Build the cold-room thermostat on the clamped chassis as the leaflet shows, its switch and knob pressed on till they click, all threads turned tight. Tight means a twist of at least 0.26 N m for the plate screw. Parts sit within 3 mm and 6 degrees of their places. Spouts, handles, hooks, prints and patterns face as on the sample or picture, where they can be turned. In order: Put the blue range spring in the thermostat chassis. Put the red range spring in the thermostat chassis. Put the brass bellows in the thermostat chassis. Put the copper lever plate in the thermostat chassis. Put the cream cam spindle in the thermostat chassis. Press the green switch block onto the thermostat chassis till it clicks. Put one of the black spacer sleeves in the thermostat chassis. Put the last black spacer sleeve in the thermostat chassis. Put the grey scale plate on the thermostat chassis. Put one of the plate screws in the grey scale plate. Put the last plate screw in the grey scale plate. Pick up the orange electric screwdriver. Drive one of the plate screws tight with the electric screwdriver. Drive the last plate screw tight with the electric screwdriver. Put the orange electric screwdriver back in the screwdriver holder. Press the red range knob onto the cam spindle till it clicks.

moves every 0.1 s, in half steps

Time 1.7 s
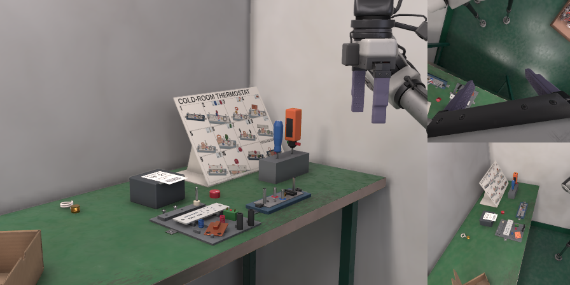C512 R562532465500600500499500400110e593518539

hold
B502501497
B508505489
B517510478
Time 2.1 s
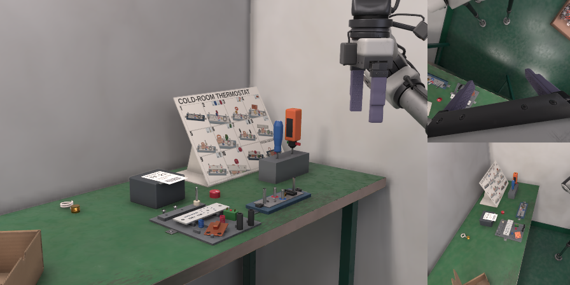C512 R560531467499600500497500400110e593518539

B526515466
B534519455
B541522446
B548525438
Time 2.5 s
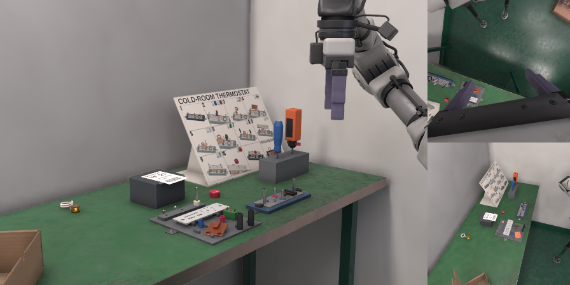C512 R547532475499600500484500401110e589518542

B553527431
B557529425
B560531421
B562532419
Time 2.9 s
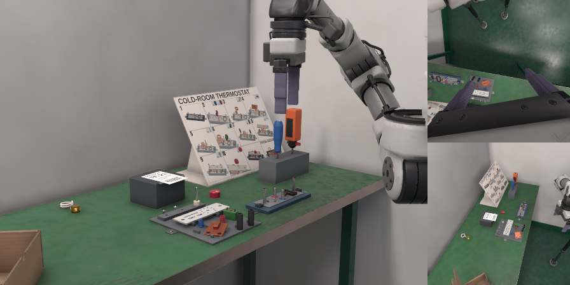C512 R528532493499600500463500407110e584518549

B562532419
B561530420
B558529424
B554528429
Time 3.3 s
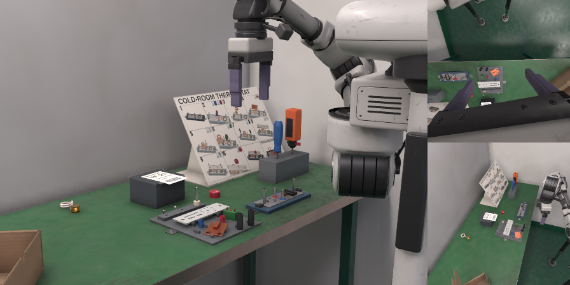C512 R514532515500600500444500417110e581518558

B549526435
B543523443
B536519452
B528515462
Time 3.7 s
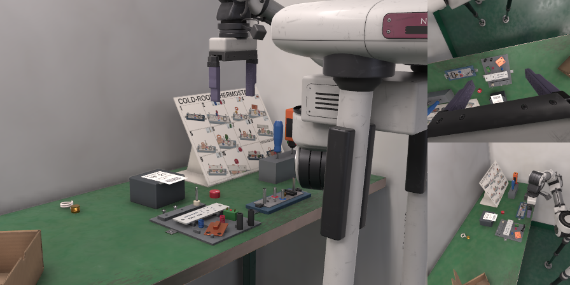C512 R506532533500600500431500427110e579518564

B520511473
B511507485
hold
hold
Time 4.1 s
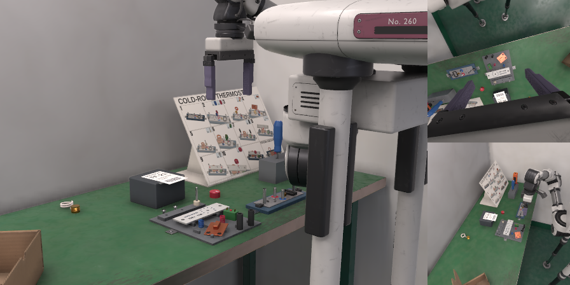C512 R505532537500600500429500430110e579518566

hold
hold
hold
R497510503500498500460
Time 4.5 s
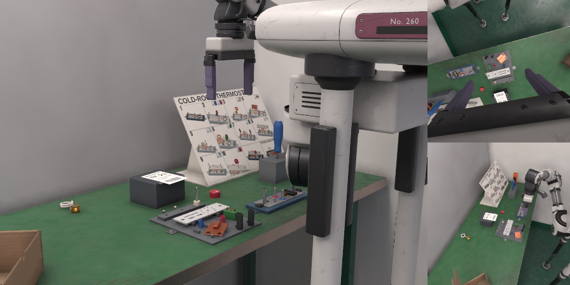C512 R505532537500600500429500430110e579518566

R494522505500496500460
R486544509499494498460e513504497
R480564514499492498460e517506496
R477582516500488500460e508526509
